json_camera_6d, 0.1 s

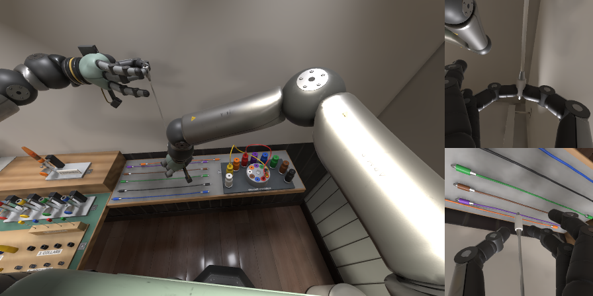R -187 72 655, -28 31 91, -83 40 -39, 24, tips 0 -22 145, 23 49 146, 0 20 147, -23 41 147. L -185 -195 379, 100 -5 5, -7 -72 69, 4, tips 0 13 128, 23 -78 145, 0 -8 130, -23 -78 145. Base. Camera 1513, 0 -69 -72
{"right": {"position": [-0.187, 0.072, 0.655], "rotation": [0.489, 0.860, -0.144, -0.826, 0.404, -0.394], "gripper": 0.024, "thumb": [0.000, -0.022, 0.145], "index": [0.023, 0.049, 0.146], "middle": [0.000, 0.020, 0.147], "ring": [-0.023, 0.041, 0.147]}, "left": {"position": [-0.185, -0.195, 0.379], "rotation": [-0.004, 0.690, 0.724, -0.069, -0.722, 0.688], "gripper": 0.004, "thumb": [0.000, 0.013, 0.128], "index": [0.023, -0.078, 0.145], "middle": [0.000, -0.008, 0.130], "ring": [-0.023, -0.078, 0.145]}, "base": [0.000, 0.000, 0.000]}

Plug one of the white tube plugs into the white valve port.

{"right": {"position": [-0.187, 0.071, 0.655], "rotation": [0.496, 0.856, -0.142, -0.821, 0.409, -0.399], "gripper": 0.024, "thumb": [0.000, -0.022, 0.145], "index": [0.023, 0.049, 0.146], "middle": [0.000, 0.020, 0.147], "ring": [-0.023, 0.041, 0.147]}, "left": {"position": [-0.185, -0.195, 0.379], "rotation": [-0.004, 0.690, 0.724, -0.069, -0.722, 0.688], "gripper": 0.000, "thumb": [0.000, -0.002, 0.120], "index": [0.023, -0.078, 0.145], "middle": [0.000, 0.018, 0.107], "ring": [-0.023, -0.077, 0.145]}, "base": [0.000, 0.000, 0.000]}
